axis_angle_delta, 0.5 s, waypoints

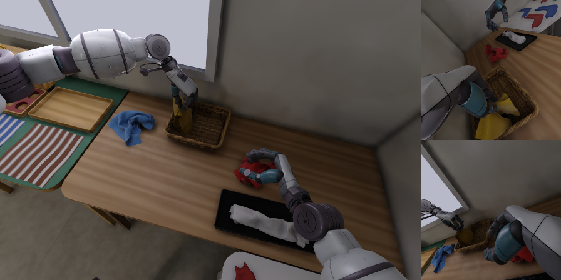R 674 -216 200, 2 86 -52, 100 -3 0, 37, tips 21 29 153, 30 87 154, 6 87 154. L 836 131 140, -1 5 -100, -14 99 5, 0, tips 22 -43 154, 30 -62 155, 5 -64 156. Base. Camera 314 -219 777, 54 22 -81, 46 -88 7

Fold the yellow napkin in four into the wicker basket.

right position: 0.0 0.1 0.0; gripper: 3.8; thumb: 0.0 0.0 0.0; index: 0.0 0.0 0.0; middle: 0.0 0.0 0.0
left position: 0.5 -2.0 -0.5; rotation: 0.98 0.07 0.20 4.6; gripper: 0.0; thumb: 0.1 -1.9 -0.5; index: -0.1 1.1 -0.4; middle: 0.1 0.5 -0.3
base: 0.0 0.0 0.0
